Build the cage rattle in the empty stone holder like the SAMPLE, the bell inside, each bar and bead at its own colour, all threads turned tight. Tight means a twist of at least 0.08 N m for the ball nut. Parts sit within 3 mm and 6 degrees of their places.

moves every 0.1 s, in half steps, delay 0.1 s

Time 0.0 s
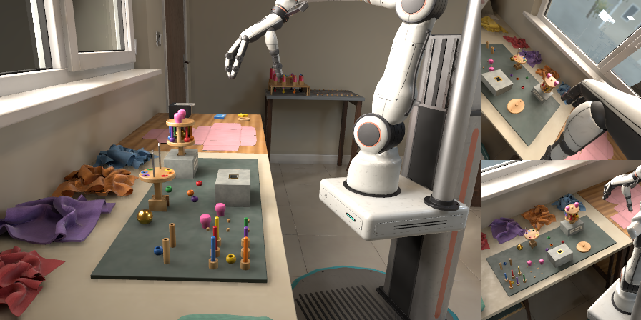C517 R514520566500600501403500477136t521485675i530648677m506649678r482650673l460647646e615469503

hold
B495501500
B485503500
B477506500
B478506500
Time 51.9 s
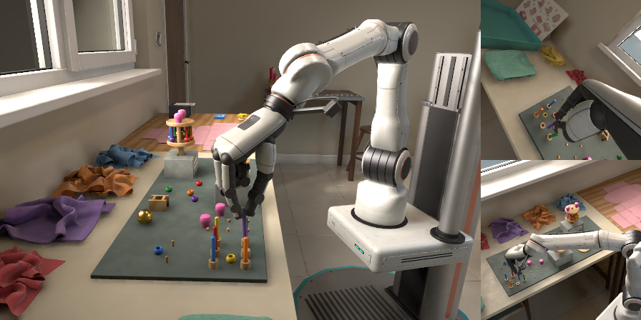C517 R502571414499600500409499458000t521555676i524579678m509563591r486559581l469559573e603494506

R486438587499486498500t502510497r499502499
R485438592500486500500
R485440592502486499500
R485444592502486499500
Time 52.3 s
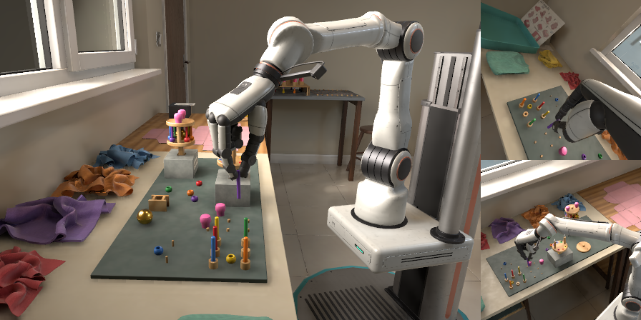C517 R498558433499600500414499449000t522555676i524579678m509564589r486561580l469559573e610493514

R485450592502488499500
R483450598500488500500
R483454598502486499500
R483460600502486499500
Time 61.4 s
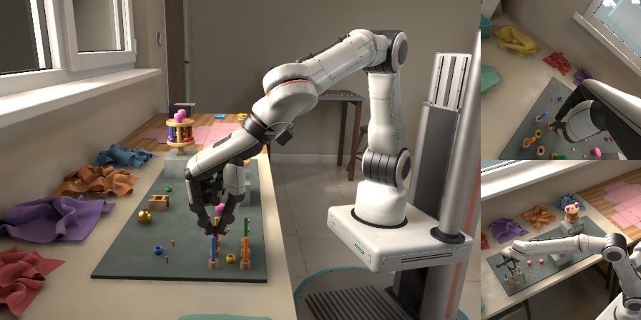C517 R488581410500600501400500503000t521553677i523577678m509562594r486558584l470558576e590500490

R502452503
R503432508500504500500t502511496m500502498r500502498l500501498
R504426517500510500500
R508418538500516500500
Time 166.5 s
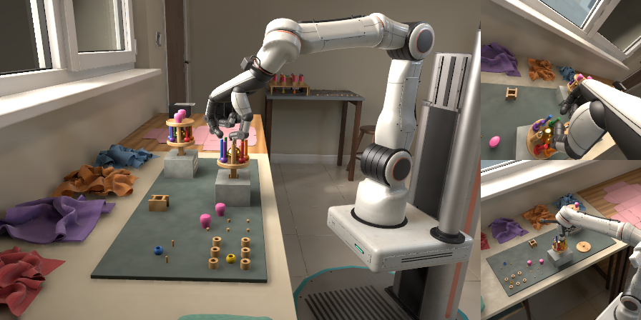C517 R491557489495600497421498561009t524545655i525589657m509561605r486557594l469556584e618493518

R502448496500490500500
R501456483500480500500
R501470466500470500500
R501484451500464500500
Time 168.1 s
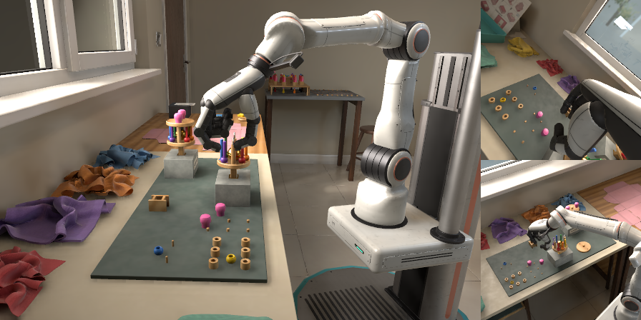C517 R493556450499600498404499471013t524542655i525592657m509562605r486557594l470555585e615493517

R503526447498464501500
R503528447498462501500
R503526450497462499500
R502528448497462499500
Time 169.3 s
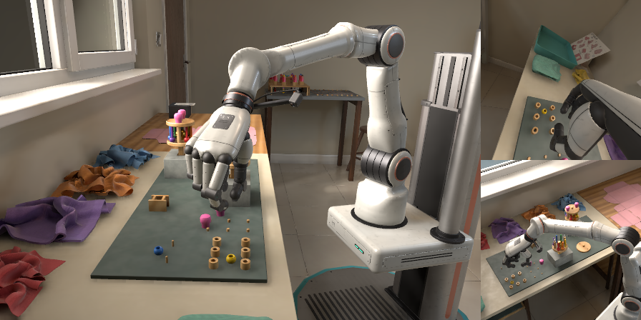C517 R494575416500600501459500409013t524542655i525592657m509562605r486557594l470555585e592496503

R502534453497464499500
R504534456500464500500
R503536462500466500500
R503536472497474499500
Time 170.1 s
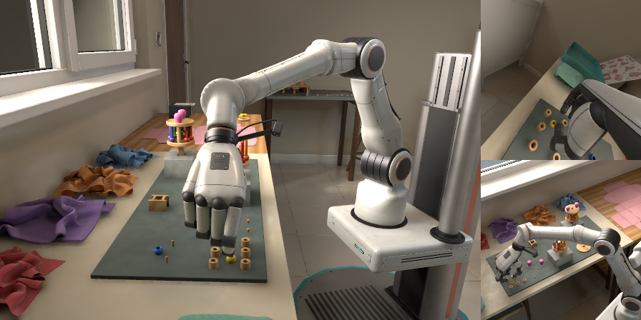C517 R495589403499600500496500400013t524542655i525592657m509562605r486557594l470555585e577504492

hold
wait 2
R502514503
R502528503501498502500
R502534503
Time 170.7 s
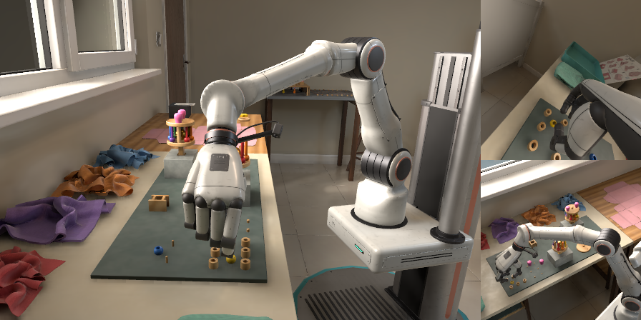C517 R495590403499600500495500400013t524542655i525592657m509562605r486557594l470555585e576504492

R501528502
R502516503
hold
hold
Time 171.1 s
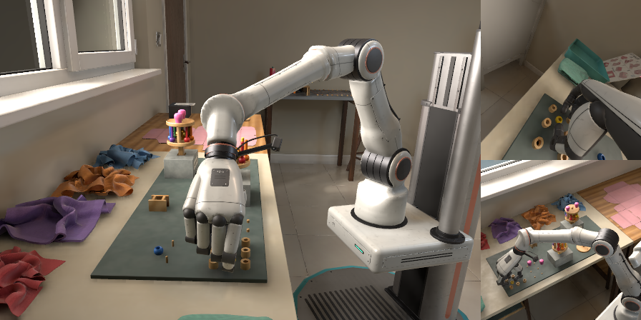C517 R495597404499600501496501400013t524542655i525592657m509562605r486557594l470555585e575505491

Rt500505500i500497500
Rt500507500i500495500
Ri500494500
Rt500502500i500494500
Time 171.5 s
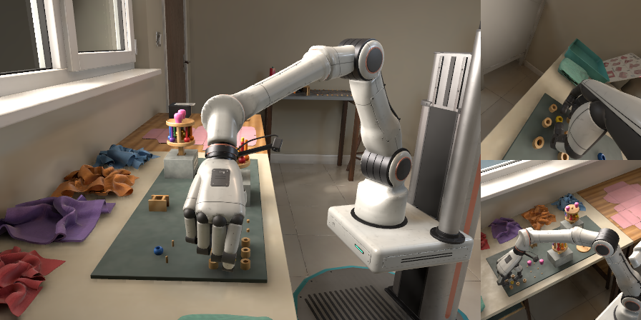C517 R495597404499600501496501400008t524546655i525589657m509562605r486557594l470555585e575505491

Rt500501500i501494499
Rt500501500i501494499
Rt500503500i501494500
Rt500499500i500499500
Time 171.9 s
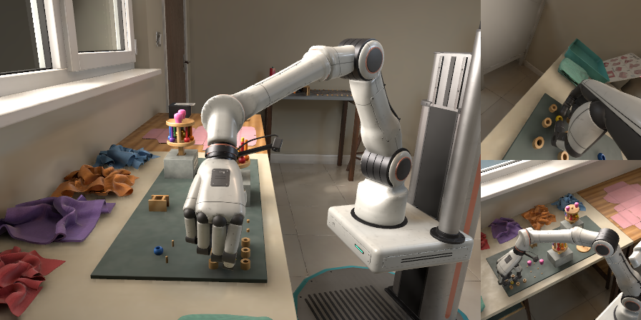C517 R495597404499600501496501400002t524549655i526582657m509562605r486557594l470555585e575505491

R501498502t500501498i500498498m500500499r499501498l500500499
Rt500503498i500497498m500500495r500500496l500500496
Rr500500496l501500496
Rt501505499m500500495r500500496l501501496
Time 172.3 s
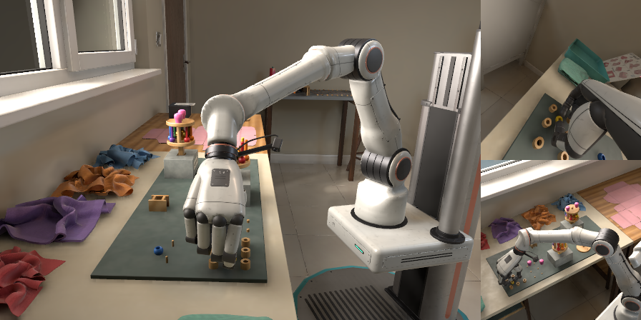C517 R495597404499600501496501400002t524548654i526581656m509562603r486557592l470556583e575505491

Ri501496499m500500496r500500496l501501496
Rm500500496r500500496
Ri501496498m500500496r500501496l500501497
R501496502m500500496r500501497l500501497
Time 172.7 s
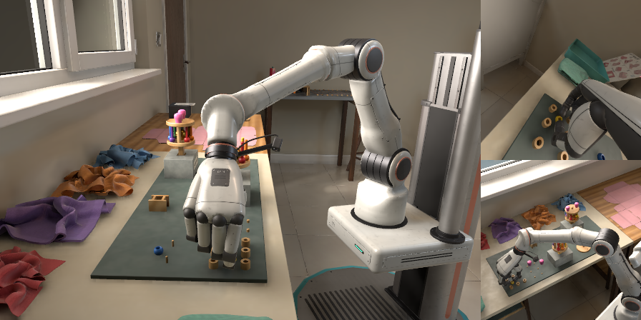C517 R495597404499600501496501400001t524549655i526581657m509562597r486557586l470556578e575505491

R502480503500502500500
R503462508500506500500m500501497r499502498l500501498
R503444527500512500500
R504440545500518500500
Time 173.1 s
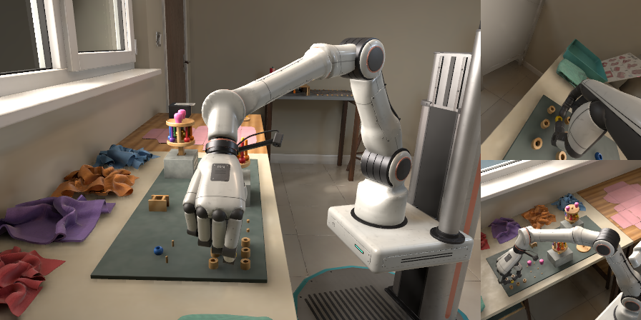C517 R495593404499600501494501400002t524549655i526581657m509562592r486558583l470558575e577504492

R507436565500522500500r500501499
R507432579500524500500
R507432587500526500500
R508438588502528499500
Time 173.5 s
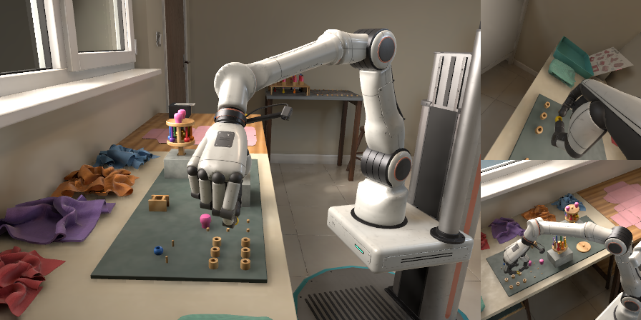C517 R496580417499600500479500402002t524549655i526581657m509563591r486560582l469558574e587498501

R508442588502526499500
R507442589502526499500
R508444591503526501500
R510446594504526499500
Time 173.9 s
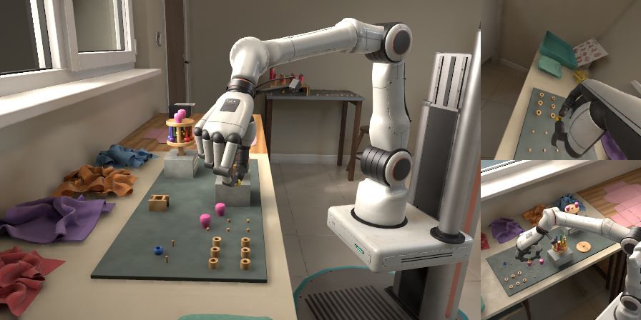C517 R497567435499600499459499409002t524549655i526581657m509563591r486560582l469558574e601494510

R508448595503526498500
R507450594502526499500
R507452594502526499500
R509454597503528498500
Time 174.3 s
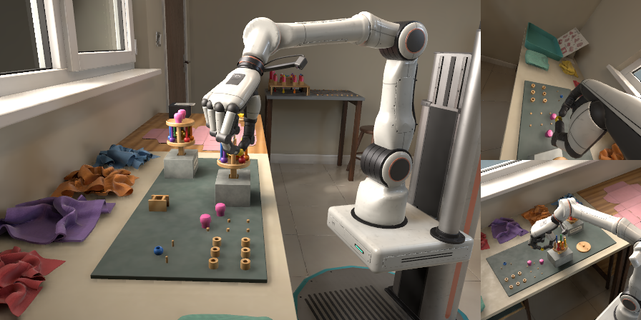C517 R499556455499600499442499419002t524549655i526581657m509563591r486560582l469558574e613493516

R508458598504528499500
R508462598504526499500
R507474594503524498500
R505490583503522498500
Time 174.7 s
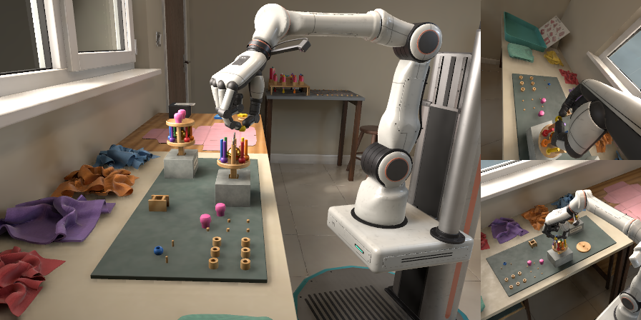C517 R500547476499600500426499432002t524549655i526581657m509563591r486560582l469558574e624493517

R502514554502514499500
R502528525503508501500
R500524507
hold
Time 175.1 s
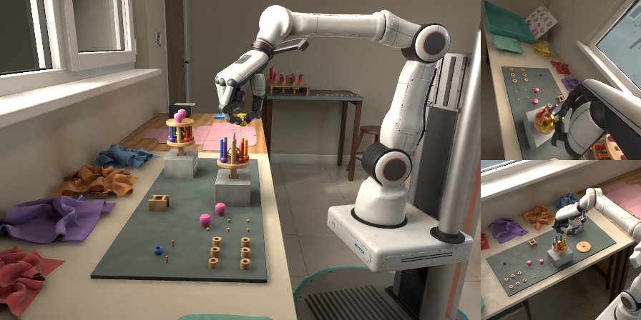C517 R501549489499600500419499441002t524549655i526581657m509563591r486560582l469558574e628494516

hold
R500500500
R500504500
R500518500
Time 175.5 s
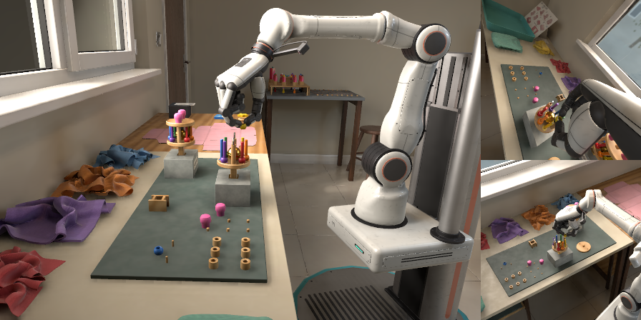C517 R501549489499600501419500442002t524549655i526581657m509563591r486560582l469558574e628494516

R500530500
R500532500
R501524502
R501520502
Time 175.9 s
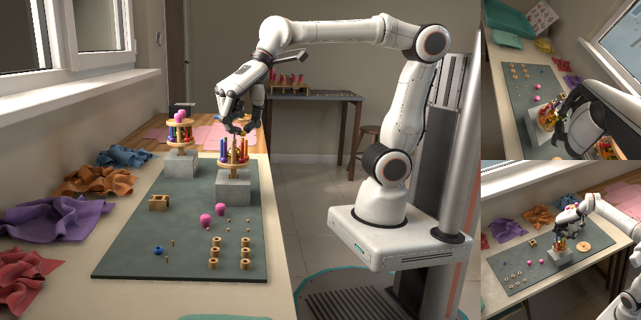C517 R501555488499600501419500442002t524549655i526581657m509563591r486560582l469558574e628494516

R501520502
R501512502
hold
hold
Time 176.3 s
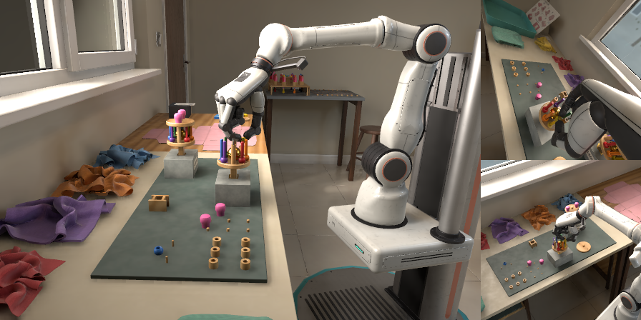C517 R501559489499600501419500442002t524549655i526581657m509563591r486560582l469558574e629494516

hold
Rt500504498i500497498
Rt500501500i500499500
Rt500499500i500501500
Rt500498500
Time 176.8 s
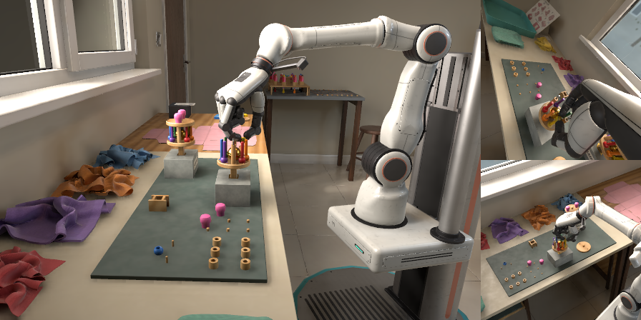C517 R501559489499600501419500442002t524549655i526581657m509563591r486560582l469558574e629494516

Rt500496500i499505500m500499503r500499502l500499502
Rt500496500i499507500m500499508r500497504l500498505
Rm500500509r500496505l500499505
Rm500500509r500497505l500500504
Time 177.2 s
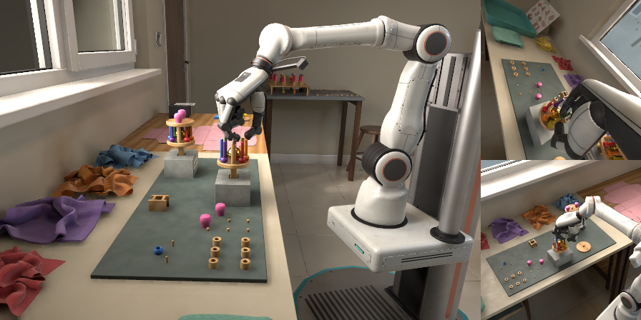C517 R501559489499600501419500442007t524545655i525586657m509562595r486558584l469557576e629494516

Rt500500499m500500503r500500503l500501504
Rm500500503r500500503l501500502
Rt500501500m500500503r500500503l501500502
Rr500500503
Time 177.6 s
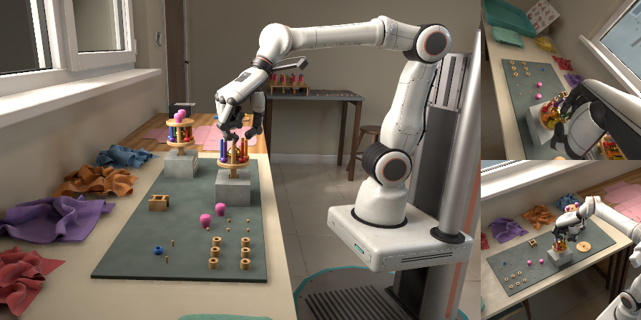C517 R501559489499600501419500442010t524544654i525589657m509562603r486556590l469557582e629494516

Rr500501502l500499502
Rr500501502
hold
R500496500l501499501
R501478502
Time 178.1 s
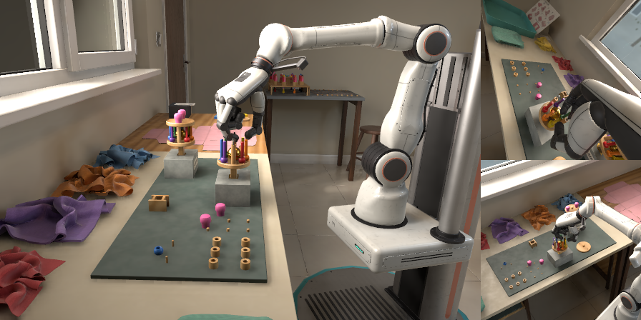C517 R501559489499600501419500442009t524545655i525589657m509561605r486556593l469556584e629494516

R500456500t500497500i499502500
R496440491500504500500
R488442474500508500500
R472466447499514498500
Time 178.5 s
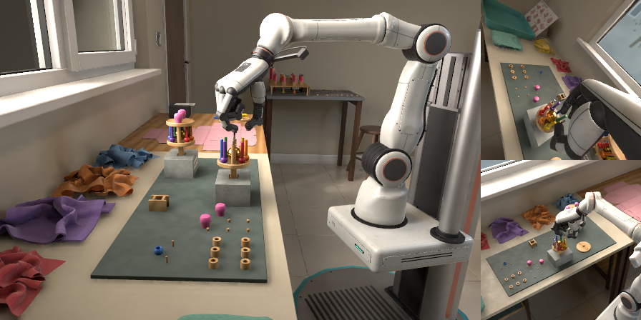C517 R501551488499600501418500443012t524543655i524590657m509562605r486556594l470555585e628494517

R457496421499518498500
R449520409500520500500
R448530407500520500500
R451538408498522501500
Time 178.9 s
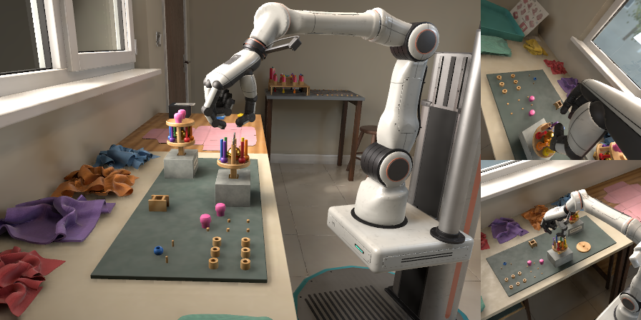C517 R493548473500600501412501453013t524542655i524591657m509562605r486556594l470555585e619493517

R452542410499522503500
R453544411498520504500
R452546414498520504500
R452550414499520503500
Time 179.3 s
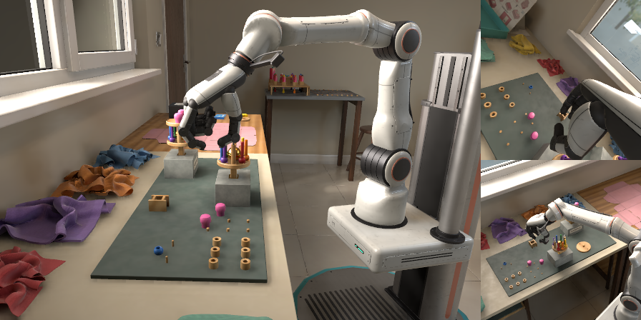C517 R482556453501600502405501467013t524542655i524591657m509562605r486556594l470555585e605493512

R453550416499520503500
R453552416497520502500
R454554417497520502500
R456556419499520503500
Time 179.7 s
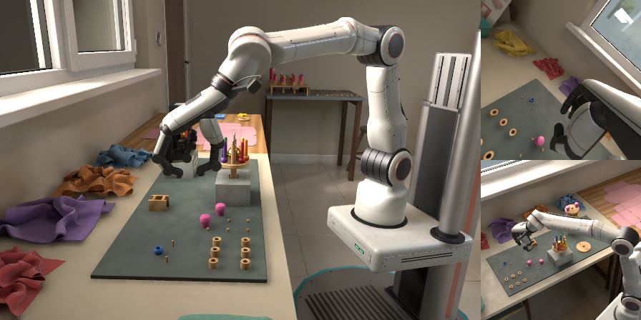C517 R472567434501600501402501482013t524542655i524591657m509562605r486556594l470555585e590497501

R458558422499520503500
R461562427499520503500
R467558440499518503500
R479552461498512501500
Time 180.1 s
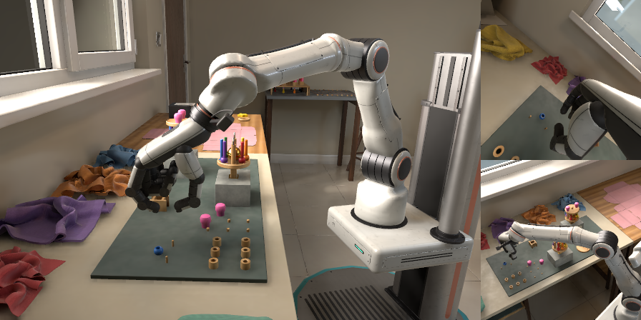C517 R463580417501600501400501497013t524542655i524591657m509562605r486556594l470555585e576506487

R491544482498506501500
R498524497
hold
hold
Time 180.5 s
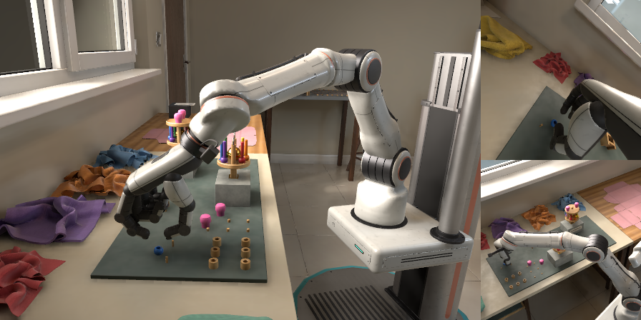C517 R460589411501600501400501503013t524542655i524591657m509562605r486556594l470555585e572511481

hold
R501514502
R501530502498500501500
R502536503
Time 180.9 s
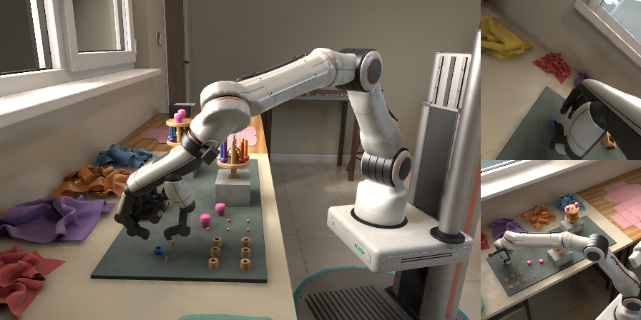C517 R460590411500600501400500503013t524542655i524591657m509562605r486556594l470555585e572511481

R502526503
R501514502
R501504502
hold
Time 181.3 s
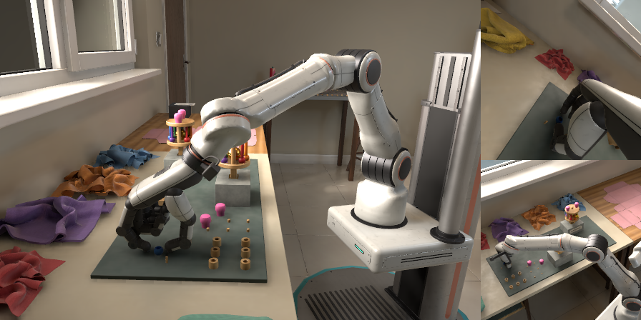C517 R460597411500600500400500503013t524542655i524591657m509562605r486556594l470555585e571511481

Rt500505500i500496500
Rt500507500i501494500
Ri501494500
Ri501494500
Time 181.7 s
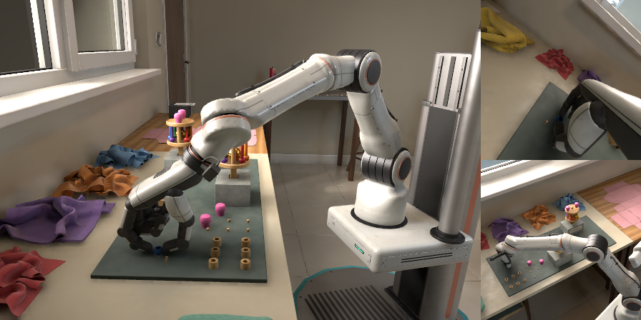C517 R460597411500600500400500503005t524547655i525586657m509562605r486556594l470555585e571511481

Ri500494500
Rt500502500i500494500
Rt500499499i500498499
Rt501502498i501497497m500500498r500501498l500500498
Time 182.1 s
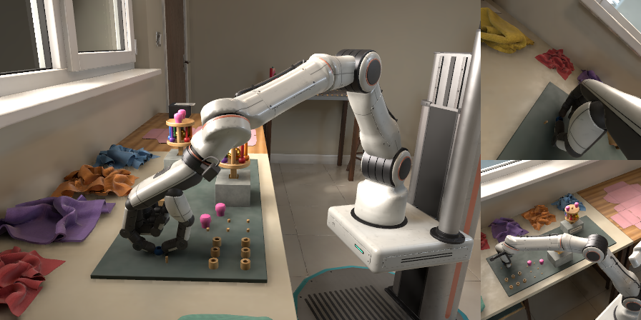C517 R460597411500600500400500503001t524548655i525581658m509561605r486556594l470555585e571511481

Rt501503498m500499495r500500496l501500496
Rt501505498i501496498r500500496
Rm500500495r500500496l501501496
Rm500500495r500500496l501501496
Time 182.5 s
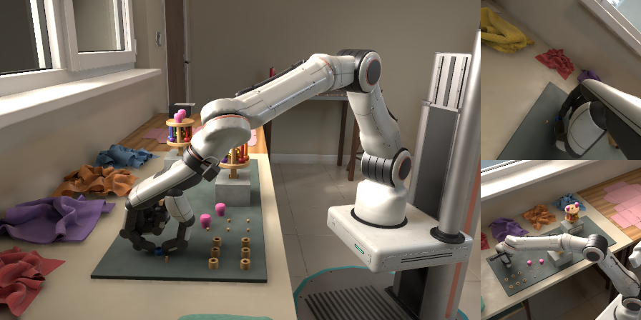C517 R460597411500600500400500503001t525548654i526581656m509561601r486557590l470555581e571511481

Rm500500496r500500496
R501494502m500500496r499501496l500501497
R503480505
R505462511m500501497r499501498l500501498
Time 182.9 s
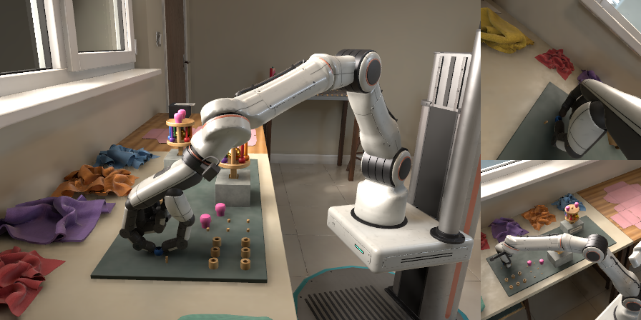C517 R460596411500600500400500503001t525548654i526581657m509561595r486557584l470557576e571511481

R512448528500498500500m500502498r500502498l500501498
R519442547500496500500
R527438566500496500500
R531434578500494500500m500500499r499502499
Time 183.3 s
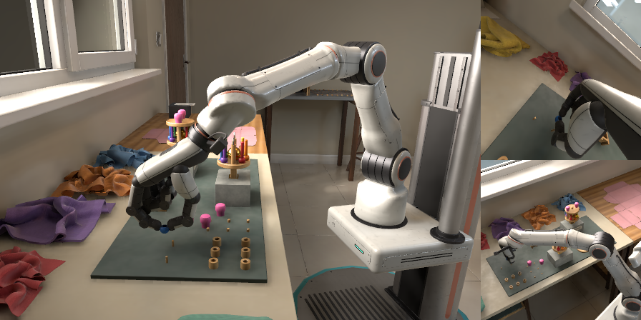C517 R463585419499600500400499501002t525548654i526581657m509563592r486559582l469558574e576506486

R534436583
R534438583502496499500
R535440585501494497500
R534440588501494497500
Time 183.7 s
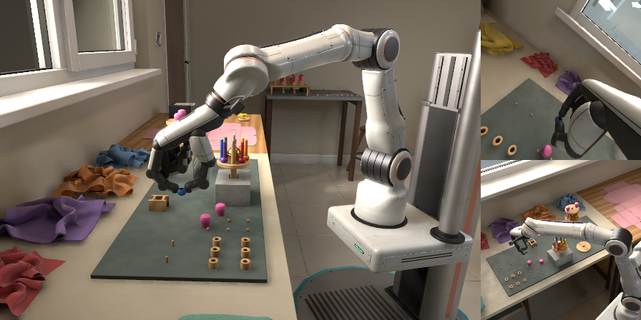C517 R469572436499600500400499497002t525548654i526581657m509563591r485560582l469558574e587498498

R536442587502494499500
R536442587502494499500
R536444587
R534446588501496497500
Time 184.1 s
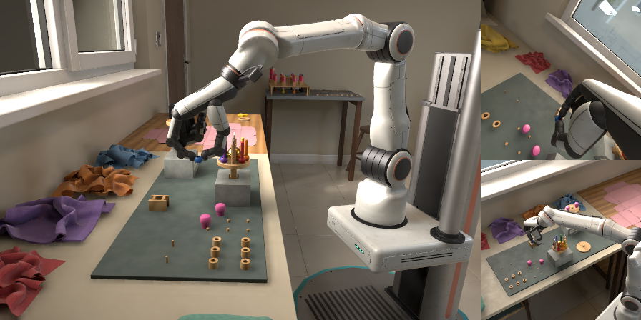C517 R477560455499600500400499493002t525548654i526581657m509563591r485560582l469558574e601494509

R536448589501494497500
R537450588502494499500
R536456587502494499500
R531468578
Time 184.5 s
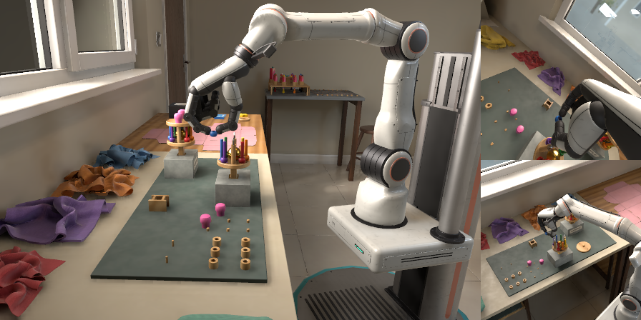C517 R484549474499600500401498489002t525548654i526581657m509563591r485560582l469558574e613493516

R520498552
R511520527502498499500
R504520509
R499506503502500499500
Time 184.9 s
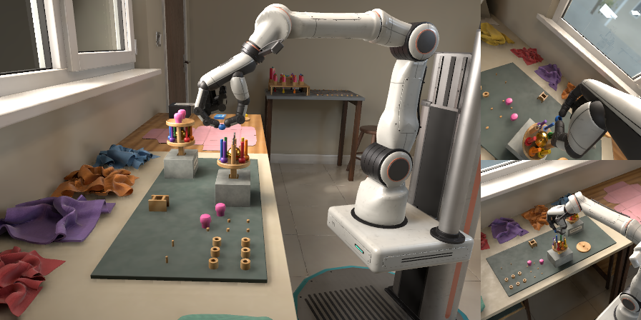C517 R488549483499600500401499487002t525548654i526581657m509563591r485560582l469558574e621493518

hold
hold
R502518503
R501532504
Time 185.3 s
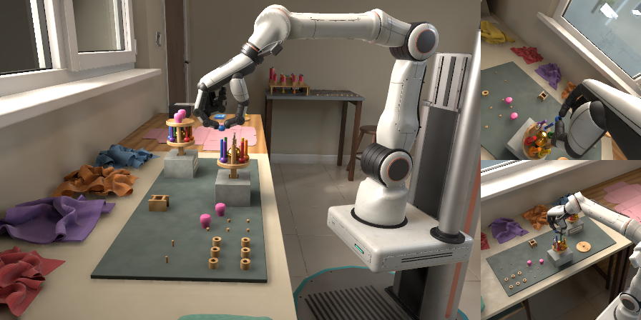C517 R488550483499600500401499487002t525548654i526581657m509563591r485560582l469558574e620493518

R501532504
R501524502
R501522502
R501520502
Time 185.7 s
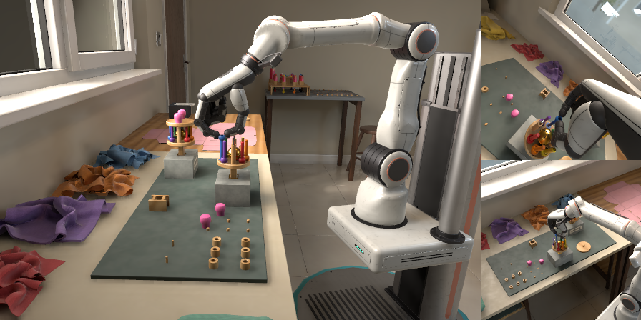C517 R488557484499600500401500487002t525548654i526581657m509563591r485560582l469558574e621493518

R501512502
hold
hold
Rt500503499i500498500
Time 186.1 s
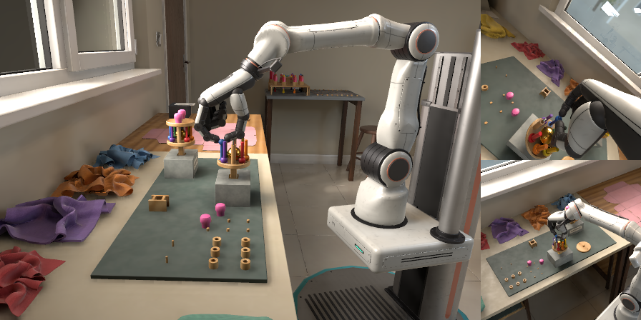C517 R488559484499600500401499488002t525548654i526580657m509563591r485560582l469558574e621493518

Rt500501500i500499500
Rt500499500i500501500
Rt500498500
Rt500496500i499505500m500500502r500499502l500499502
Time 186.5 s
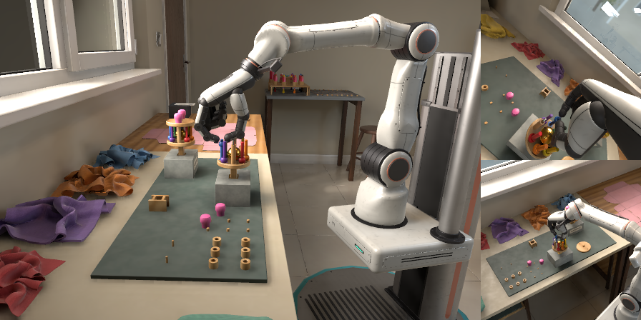C517 R488559484499600500401499487003t525548655i526581657m509563591r485560582l469558574e621493518

Rt500496500i499507500m500499508r500500504
Rt500498500m500500509r500500505l501496505
Rm499500508r500500505l502497505
Rm499500503
